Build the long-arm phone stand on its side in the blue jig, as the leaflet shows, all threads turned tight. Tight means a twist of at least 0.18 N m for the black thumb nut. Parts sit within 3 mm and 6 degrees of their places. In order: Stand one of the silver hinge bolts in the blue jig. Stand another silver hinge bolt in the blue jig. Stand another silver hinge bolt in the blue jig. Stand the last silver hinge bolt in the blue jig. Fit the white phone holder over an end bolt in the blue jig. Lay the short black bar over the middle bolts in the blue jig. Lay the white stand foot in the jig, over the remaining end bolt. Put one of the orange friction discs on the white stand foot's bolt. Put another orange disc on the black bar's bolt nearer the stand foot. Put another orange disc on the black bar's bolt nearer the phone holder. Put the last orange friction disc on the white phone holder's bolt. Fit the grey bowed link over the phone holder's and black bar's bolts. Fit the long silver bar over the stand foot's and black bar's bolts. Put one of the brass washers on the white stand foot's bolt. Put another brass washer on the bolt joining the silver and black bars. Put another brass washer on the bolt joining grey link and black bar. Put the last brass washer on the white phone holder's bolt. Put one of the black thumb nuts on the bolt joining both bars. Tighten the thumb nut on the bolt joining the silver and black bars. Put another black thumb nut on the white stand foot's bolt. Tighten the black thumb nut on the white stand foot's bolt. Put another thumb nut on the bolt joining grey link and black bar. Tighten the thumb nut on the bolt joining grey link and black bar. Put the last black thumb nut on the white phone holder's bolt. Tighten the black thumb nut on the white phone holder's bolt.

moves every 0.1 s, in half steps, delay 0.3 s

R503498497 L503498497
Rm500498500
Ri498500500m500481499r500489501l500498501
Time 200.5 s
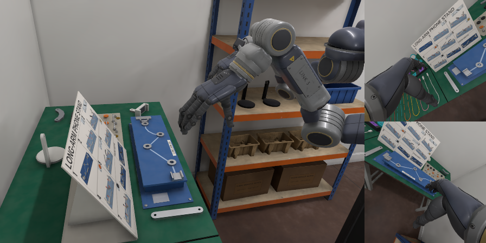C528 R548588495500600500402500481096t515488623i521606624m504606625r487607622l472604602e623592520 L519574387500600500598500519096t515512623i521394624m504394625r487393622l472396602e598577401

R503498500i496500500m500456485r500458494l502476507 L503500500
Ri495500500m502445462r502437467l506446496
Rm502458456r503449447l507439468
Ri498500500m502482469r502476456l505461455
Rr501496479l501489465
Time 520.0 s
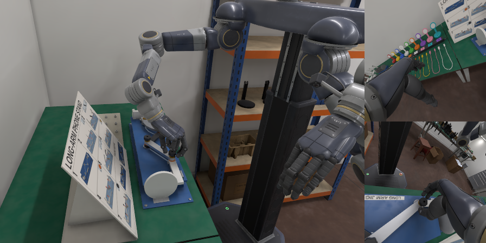C528 R499629438500600500599500484032t515523624i524570625m506571625r490540560l478541553e474556514 L568584355500600500587500550096t515512623i521394624m504394625r487393622l472396602e630596384

R500498503501408501500t500501500m500499500r500500504l500500503
R500500503500408500500t500505500i500496500m500495500
R500500503500408500500
R500498503499432501500t500504500i500495500m500495500
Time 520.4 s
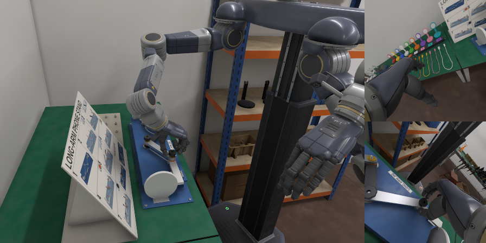C528 R499629438500600500580500560033t515523624i524571625m506571625r490541564l478539558e479554490 L568584355500600500587500550096t515512623i521394624m504394625r487393622l472396602e630596384

R500498503500470500500t500499500i500495500m500495500
Ri500495500m500495500
Ri500495500m500500499
Ri500495500
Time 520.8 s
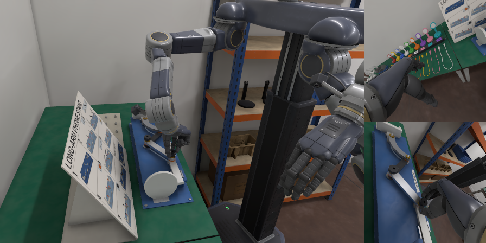C528 R499629438500600500542500591024t515527624i524565625m506565626r490541566l478539560e483551482 L568584355500600500587500550096t515512623i521394624m504394625r487393622l472396602e630596384

Rt500501500i500499500m500499500
R503500503499526501500t501507499i499498499m500495499r500500499l501500499
R503500503499564501500t501511498i499497499m500494499r500500497l501500497
R500500503500588500500t501509498
R500500503499596499500t501510498i499496499r500500497l501500497
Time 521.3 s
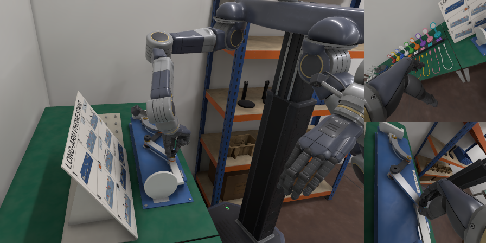C528 R499629438500600500544500590023t515525624i524562626m506564625r490541566l478539560e483552483 L568584355500600500587500550096t515512623i521394624m504394625r487393622l472396602e630596384

R500500503499596499500t501511498i499494498m500494498r500500497l501501498
R501500501500596500500t502512497m500493497l501501498
R501500501500596500500t502514497i499493498m500492497r500500497l500500498
R500500503499594501500t502515496i499492498m500491497l500500498
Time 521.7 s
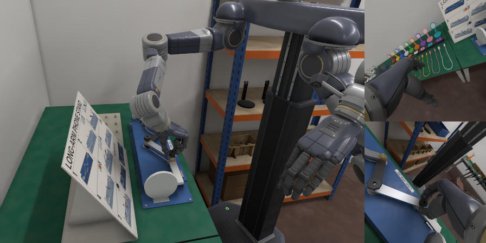C528 R499629438500600500590500543021t515527624i524562626m506563626r490541562l479539556e477555497 L568584355500600500587500550096t515512623i521394624m504394625r487393622l472396602e630596384

R500500503499594501500r500501497l500500498
R500500503500596500500r500501497l500501498
R500500503500594500500i498493497
R500500503499590501500
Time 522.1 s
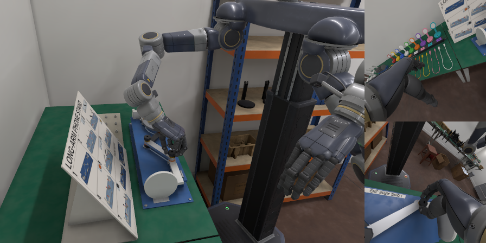C528 R500629438500600500596501471020t515527624i524561626m507563625r490540559l479540554e474556518 L568584355500600500587500550096t515512623i521394624m504394625r487393622l472396602e630596384

R500500503499568501500t501509498i499496499m499495498
R500498503500526500500t500501500i500499500m500499500r500500501
R500500503500480500500t500499500i501501500m500501500l500500501
R500500503500440500500t500497500i500502500m501503500
